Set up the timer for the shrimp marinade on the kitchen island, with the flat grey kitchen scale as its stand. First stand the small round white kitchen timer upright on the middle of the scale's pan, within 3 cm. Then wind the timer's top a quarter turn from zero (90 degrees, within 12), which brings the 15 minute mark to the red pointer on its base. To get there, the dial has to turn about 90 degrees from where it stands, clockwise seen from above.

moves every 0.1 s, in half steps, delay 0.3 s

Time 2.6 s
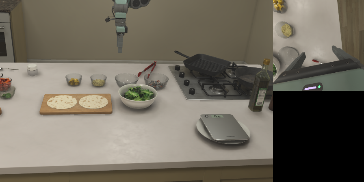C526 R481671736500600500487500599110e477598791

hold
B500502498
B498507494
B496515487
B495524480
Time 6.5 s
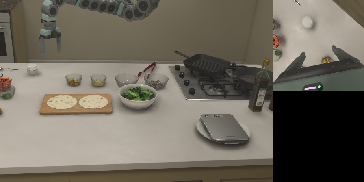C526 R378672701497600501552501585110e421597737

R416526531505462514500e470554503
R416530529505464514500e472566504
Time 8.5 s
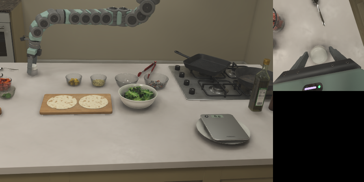C526 R346707713481598500501500600086e409624737

hold
R500500500
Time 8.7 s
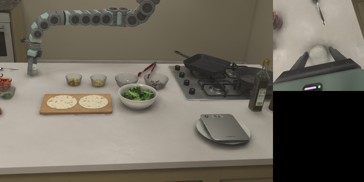C526 R346707713481598500501500600086e409625737

R500500500500500500460
R500500500500500500460
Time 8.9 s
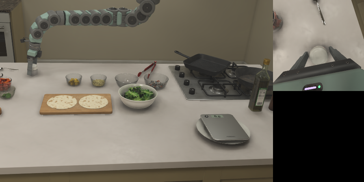C526 R346707713481598500501500600086e409625736

R500500500500500500460
R500500500500500500461
hold
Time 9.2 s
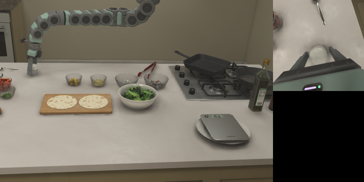C526 R346707713481598500501500600078e409625736

hold
hold
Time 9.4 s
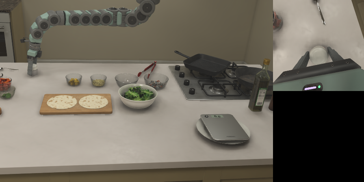C526 R346707713481598500501500600065e409625737

hold
R500488500
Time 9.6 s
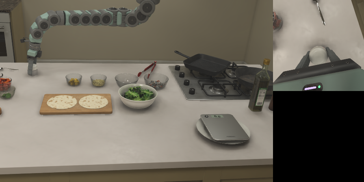C526 R346707713481598500501500600061e409625736

R500466500
R498436500
R498414502
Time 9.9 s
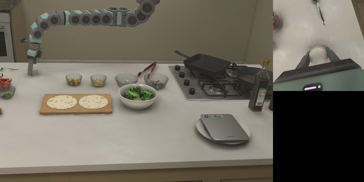C526 R346707713481598500501500600061e409624737

R504402500
R512400497
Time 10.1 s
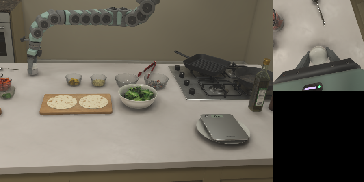C526 R346701713480598500501500600061e409621737

R527406492
R551420484
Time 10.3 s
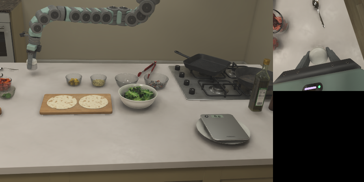C526 R346694713480598500501501600061e410616738

R570440478
R578454475
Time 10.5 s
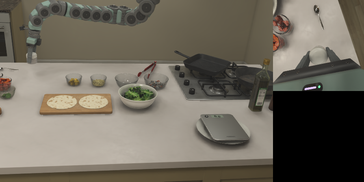C526 R348681712480598500501500600061e411612739

R565470480
R535488489
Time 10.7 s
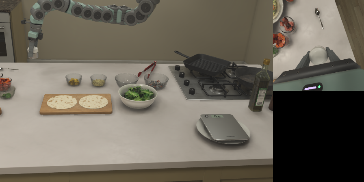C526 R356674710480598500501501600061e416612739

hold
R498498502
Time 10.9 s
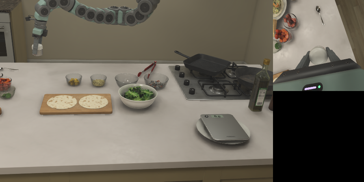C526 R361671708480598499501501600061e420613738

Re494434529
hold
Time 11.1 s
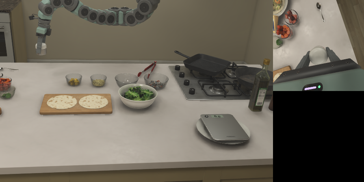C526 R364670707481598500501500600061e421613737

hold
hold
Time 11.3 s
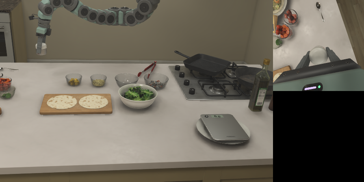C526 R364670707481598500501500600061e420613737

B497499505
B491499513
R502500498 B484498522
B477497531
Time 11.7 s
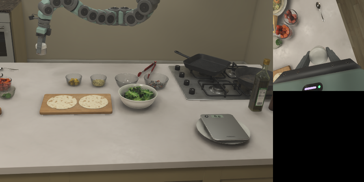C526 R364670706481598500500500600061e421613737

B471496540
B466495549
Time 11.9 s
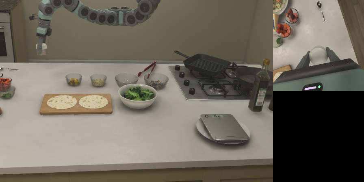C526 R367670702481598499498500600061e424613731

B461493556
B456492562
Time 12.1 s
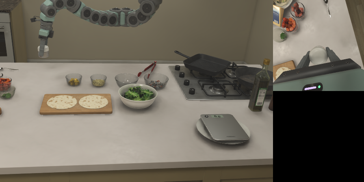C526 R374670690481598498493500600061e430613721

B452492567
B449491572
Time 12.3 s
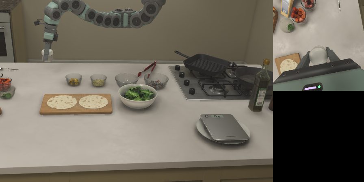C526 R386670672481598497485500599061e440613707

B447490576
B445489579
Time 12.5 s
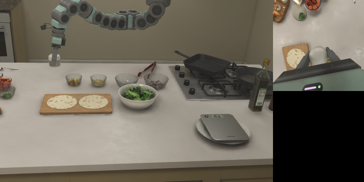C526 R408670647482598495473500596061e454613692

B443489581
B443489581
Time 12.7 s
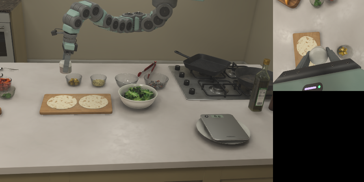C526 R431670627482598493462500593061e472613676

B443489580
B445490579
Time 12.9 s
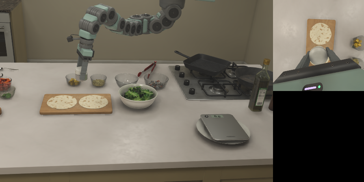C526 R458670608483598491451500587061e492613662

B446490576
B449491573
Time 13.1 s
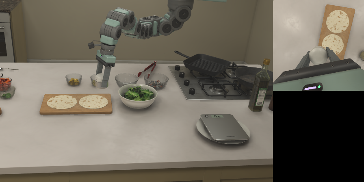C526 R487670592485598489441500581061e515613650

B452491568
B456492562
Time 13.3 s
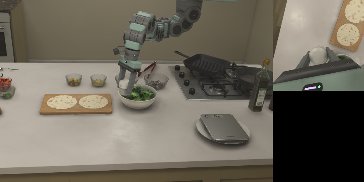C526 R517670581486598487432500573061e537613642

B461494555
B466495549
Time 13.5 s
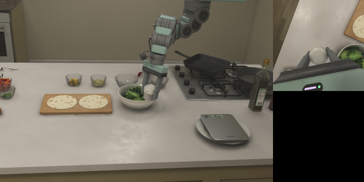C526 R544670574488598485424500566061e558613636

B472496541
B477497532
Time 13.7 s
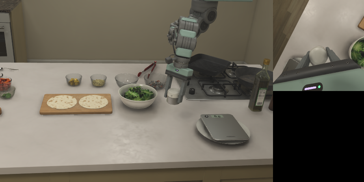C526 R567670570489598484419500559061e575613634

B484498523
B490498514
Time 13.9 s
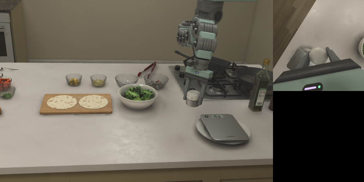C526 R581670569490598484416500555061e589613632

hold
hold
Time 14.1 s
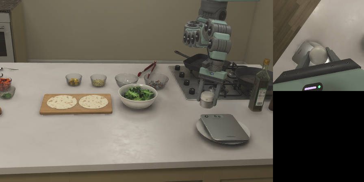C526 R595670568491598483413500550061e596613632

hold
hold
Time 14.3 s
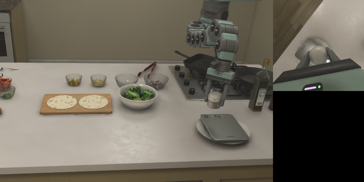C526 R597670568491598483413500549061e598613632

hold
hold
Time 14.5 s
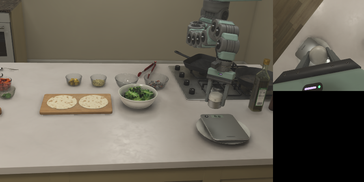C526 R597670568491598483413500549061e598613632

R504502500e502494504
R528518496e506488501
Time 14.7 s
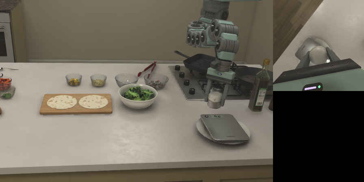C526 R597670568491598483413500549061e598613632

R556540493
R574560494
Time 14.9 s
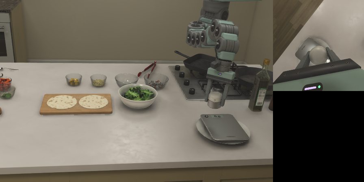C526 R597670568491598483413500549061e598613632

R574570494
R552576496
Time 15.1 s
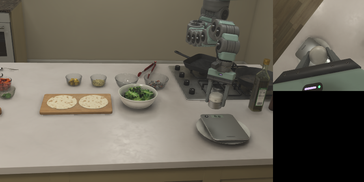C526 R600673568490598484413500550061e600612632

R532578497
R516566501
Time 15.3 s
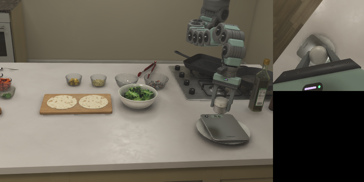C526 R609682567491598484413500549061e605616632

R506548497
R500534500e492492501
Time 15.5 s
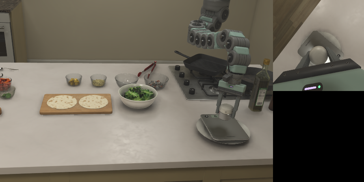C526 R613690566491598484413500549061e607620632

R500522500
R496508500
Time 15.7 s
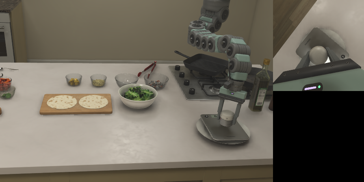C526 R614695566491598483413500549061e608623632

hold
hold
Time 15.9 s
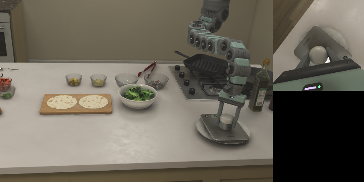C526 R614697566490598483413500549061e607620632

hold
R502508504502500498516
